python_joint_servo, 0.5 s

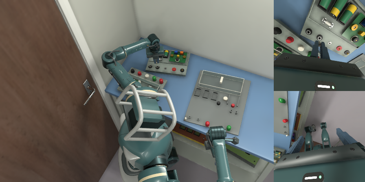R joints 116 38 -87 119 -62 96 -97, 334 -113 1103, 0 0 -100, 0 -100 0, 110. L joints 75 122 -84 103 -84 82 -116, 182 617 946, 0 0 -100, 99 -12 0, 9. Torso joints 379. Base. Camera 93 -585 2477, -4 55 -84, 98 -15 -15
right.servo_j([2.033, 0.671, -1.525, 2.078, -1.090, 1.677, -1.698])
right.gripper.move(0.110)
left.servo_j([1.307, 2.131, -1.464, 1.800, -1.459, 1.427, -2.022])
left.gripper.move(0.009)
torso.move(0.379)
base.move(0.000, 0.000, 0.000)

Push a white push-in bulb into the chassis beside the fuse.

right.servo_j([2.032, 0.671, -1.526, 2.079, -1.091, 1.676, -1.698])
left.servo_j([1.335, 2.124, -1.509, 1.802, -1.481, 1.406, -2.015])
left.gripper.move(0.000)
